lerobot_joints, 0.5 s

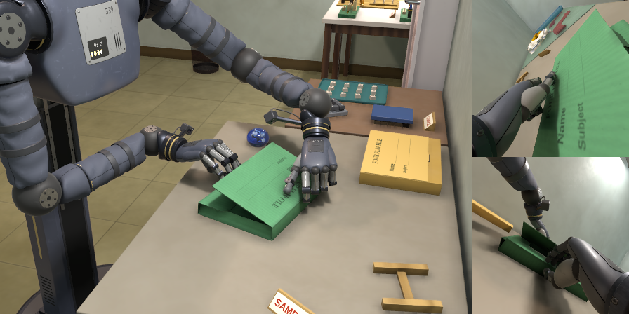R joints 5 3 -79 96 -80 -80 86, 375 100 787, 76 1 -64, 65 -2 76, 13, tips 15 36 122, 22 63 126, 4 66 126, -12 63 122, -27 58 109. L joints 36 37 -47 88 77 -50 -42, 557 121 768, 13 -15 -98, -40 90 -19, 0, tips 63 -96 79, 22 -80 105, 5 -40 64, -10 -38 59, -22 -38 54. Torso joints 655. Base. Camera 925 -851 1392, -44 78 -45, 87 50 0
{"right_j1.pos": 5.2, "right_j2.pos": 2.6, "right_j3.pos": -79.3, "right_j4.pos": 96.4, "right_j5.pos": -80.2, "right_j6.pos": -80.2, "right_j7.pos": 86.1, "right_grip.pos": 14, "right_thumb_x.pos": 15.2, "right_thumb_y.pos": 36.2, "right_thumb_z.pos": 122.3, "right_index_x.pos": 21.5, "right_index_y.pos": 63.3, "right_index_z.pos": 125.9, "right_middle_x.pos": 3.6, "right_middle_y.pos": 66.0, "right_middle_z.pos": 126.0, "right_ring_x.pos": -12.2, "right_ring_y.pos": 62.7, "right_ring_z.pos": 121.9, "right_little_x.pos": -27.5, "right_little_y.pos": 57.6, "right_little_z.pos": 109.3, "left_j1.pos": 36.1, "left_j2.pos": 37.1, "left_j3.pos": -46.9, "left_j4.pos": 87.9, "left_j5.pos": 77.4, "left_j6.pos": -50.4, "left_j7.pos": -42.3, "left_grip.pos": 0, "left_thumb_x.pos": 63.2, "left_thumb_y.pos": -96.0, "left_thumb_z.pos": 79.0, "left_index_x.pos": 22.2, "left_index_y.pos": -80.5, "left_index_z.pos": 104.8, "left_middle_x.pos": 5.1, "left_middle_y.pos": -40.3, "left_middle_z.pos": 64.1, "left_ring_x.pos": -9.7, "left_ring_y.pos": -37.8, "left_ring_z.pos": 58.8, "left_little_x.pos": -21.6, "left_little_y.pos": -37.6, "left_little_z.pos": 54.4, "t1.pos": 654.5, "forward.pos": 0.0, "left.pos": 0.0, "turn_left.pos": 0.0}

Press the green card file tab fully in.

{"right_j1.pos": 5.4, "right_j2.pos": 2.8, "right_j3.pos": -78.7, "right_j4.pos": 95.0, "right_j5.pos": -78.6, "right_j6.pos": -79.4, "right_j7.pos": 87.1, "right_grip.pos": 0, "right_thumb_x.pos": 15.3, "right_thumb_y.pos": 36.7, "right_thumb_z.pos": 122.8, "right_index_x.pos": 20.8, "right_index_y.pos": 56.1, "right_index_z.pos": 124.4, "right_middle_x.pos": 3.9, "right_middle_y.pos": 60.4, "right_middle_z.pos": 124.7, "right_ring_x.pos": -12.2, "right_ring_y.pos": 61.8, "right_ring_z.pos": 120.8, "right_little_x.pos": -27.5, "right_little_y.pos": 57.0, "right_little_z.pos": 109.3, "left_j1.pos": 36.7, "left_j2.pos": 36.8, "left_j3.pos": -47.2, "left_j4.pos": 87.4, "left_j5.pos": 76.8, "left_j6.pos": -50.7, "left_j7.pos": -42.3, "left_grip.pos": 0, "left_thumb_x.pos": 63.2, "left_thumb_y.pos": -95.9, "left_thumb_z.pos": 79.0, "left_index_x.pos": 22.8, "left_index_y.pos": -79.3, "left_index_z.pos": 104.7, "left_middle_x.pos": 5.1, "left_middle_y.pos": -40.4, "left_middle_z.pos": 64.1, "left_ring_x.pos": -9.8, "left_ring_y.pos": -37.8, "left_ring_z.pos": 58.3, "left_little_x.pos": -21.5, "left_little_y.pos": -37.5, "left_little_z.pos": 54.5, "t1.pos": 653.3, "forward.pos": 0.1, "left.pos": 0.0, "turn_left.pos": 0.0}
